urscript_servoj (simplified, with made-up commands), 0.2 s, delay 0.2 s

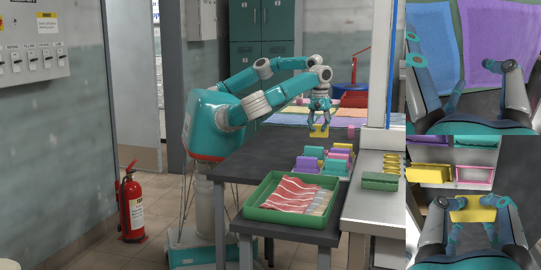R joints 100 113 -66 101 -68 108 89, 370 -523 108, 0 0 -100, -29 96 0, 33, tips 0 -21 122, 22 0 122, 0 25 122, -25 0 122. L joints 132 25 -99 48 -63 88 59, 612 42 111, 20 4 -98, 96 20 21, 43, tips 0 28 123, 97 0 108, 0 -29 123, -96 0 108. Torso joints 189. Base. Camera -312 -2133 509, 13 96 -24, 99 -14 -3
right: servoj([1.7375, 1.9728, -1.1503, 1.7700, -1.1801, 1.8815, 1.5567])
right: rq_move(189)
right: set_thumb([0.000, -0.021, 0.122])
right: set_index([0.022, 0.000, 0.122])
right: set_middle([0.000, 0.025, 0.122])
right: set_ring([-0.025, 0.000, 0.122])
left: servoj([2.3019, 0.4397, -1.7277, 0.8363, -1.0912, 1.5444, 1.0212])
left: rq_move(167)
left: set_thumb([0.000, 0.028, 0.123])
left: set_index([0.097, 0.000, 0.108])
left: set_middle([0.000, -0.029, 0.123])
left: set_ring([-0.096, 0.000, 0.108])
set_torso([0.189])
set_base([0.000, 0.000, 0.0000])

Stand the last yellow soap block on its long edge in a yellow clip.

right: servoj([1.7732, 2.1253, -1.2555, 1.6608, -1.2285, 1.9014, 1.3036])
right: rq_move(220)
right: set_thumb([0.000, 0.008, 0.101])
right: set_index([-0.018, 0.000, 0.090])
right: set_middle([0.000, -0.016, 0.090])
right: set_ring([0.017, 0.000, 0.090])
left: servoj([2.3044, 0.4409, -1.7274, 0.8373, -1.0912, 1.5456, 1.0217])
left: set_middle([0.000, -0.028, 0.123])
left: set_ring([-0.096, 0.000, 0.109])
set_torso([0.188])
set_base([0.000, 0.000, -0.0003])
